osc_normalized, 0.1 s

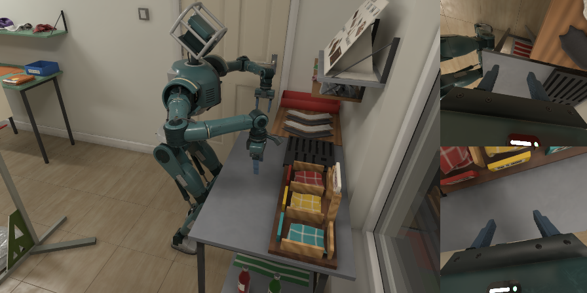R 439 -356 935, 9 4 -100, 0 -100 -4, 80. L 347 260 903, 0 -17 -99, 100 1 -1, 60. Base. Camera 573 -1355 1629, -24 82 -52, 95 30 2

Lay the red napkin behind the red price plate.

[-0.093, -0.034, -0.002, 0.006, 0.008, 0.000, -0.45, 0.000, 0.000, 0.000, 0.000, 0.000, 0.000, -0.09, 0.000, 0.000, 0.000]
